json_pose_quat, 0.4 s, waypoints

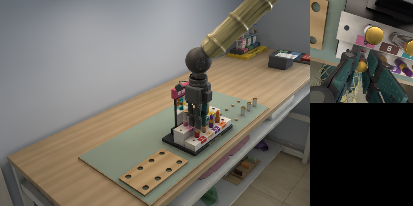R 632 -86 975, 0 0 -100, 0 -100 0, 15. Base. Camera 82 685 1519, 63 -64 -44, -73 -68 -5
{"arm": {"position": [0.632, -0.086, 0.975], "rotation": [0.001, -1.000, 0.001, 0.000], "gripper": 0.015}, "base": [0.000, 0.000, 0.000]}

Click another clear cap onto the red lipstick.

{"arm": {"position": [0.632, -0.086, 0.964], "rotation": [0.001, -1.000, 0.002, 0.001], "gripper": 0.000}}
